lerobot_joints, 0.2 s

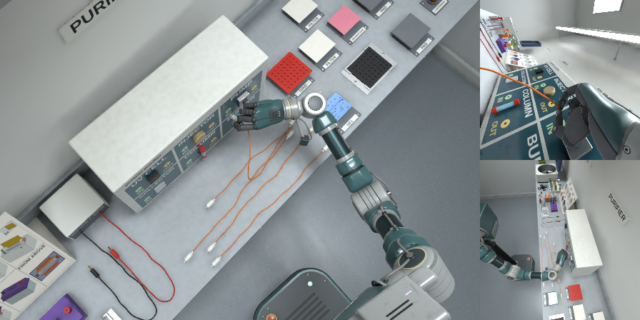R joints 29 21 2 72 104 -68 -112, 664 -159 200, 71 52 -47, -10 74 67, 2, tips 17 34 107, 22 57 108, 7 46 62, -10 44 56, -22 42 50. Torso joints 795. Base. Camera 292 161 1483, 20 -19 -96, -65 -76 1
{"j1.pos": 29.2, "j2.pos": 21.2, "j3.pos": 2.2, "j4.pos": 72.1, "j5.pos": 104.2, "j6.pos": -68.2, "j7.pos": -112.0, "grip.pos": 3, "thumb_x.pos": 17.4, "thumb_y.pos": 33.7, "thumb_z.pos": 106.6, "index_x.pos": 21.9, "index_y.pos": 56.7, "index_z.pos": 108.4, "middle_x.pos": 6.7, "middle_y.pos": 45.6, "middle_z.pos": 62.5, "ring_x.pos": -10.3, "ring_y.pos": 43.8, "ring_z.pos": 55.6, "little_x.pos": -22.1, "little_y.pos": 42.3, "little_z.pos": 50.5, "t1.pos": 795.3, "forward.pos": 0.0, "left.pos": 0.0, "turn_left.pos": 0.0}

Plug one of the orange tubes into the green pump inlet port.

{"j1.pos": 28.3, "j2.pos": 20.7, "j3.pos": 2.6, "j4.pos": 73.3, "j5.pos": 103.7, "j6.pos": -66.6, "j7.pos": -112.2, "grip.pos": 0, "thumb_x.pos": 19.6, "thumb_y.pos": 45.8, "thumb_z.pos": 100.5, "index_x.pos": 20.8, "index_y.pos": 44.1, "index_z.pos": 99.6, "middle_x.pos": 6.7, "middle_y.pos": 45.6, "middle_z.pos": 62.6, "ring_x.pos": -10.4, "ring_y.pos": 43.9, "ring_z.pos": 55.4, "little_x.pos": -21.7, "little_y.pos": 42.3, "little_z.pos": 50.6, "t1.pos": 795.2, "forward.pos": 0.2, "left.pos": 0.0, "turn_left.pos": 0.0}
